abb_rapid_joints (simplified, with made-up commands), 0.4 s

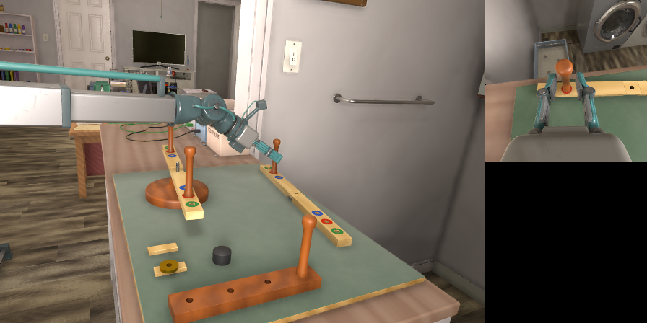R joints -9 87 197 202 -24 -33 -152, 1087 113 83, 84 -9 -54, -10 -99 0, 33. Torso joints 616. Camera 623 -685 353, 40 86 -31, 91 -40 7
MoveAbsJ [-8.9,86.7,196.9,201.6,-23.6,-32.5,-151.6], v10, fine, tool0;
g_MoveTo 33.4;
Set_torso [616.0];

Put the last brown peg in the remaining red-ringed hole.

MoveAbsJ [-8.1,88.2,166.7,171.3,-25.6,-34.8,-149.1], v400, fine, tool0;
g_MoveTo 36.4;
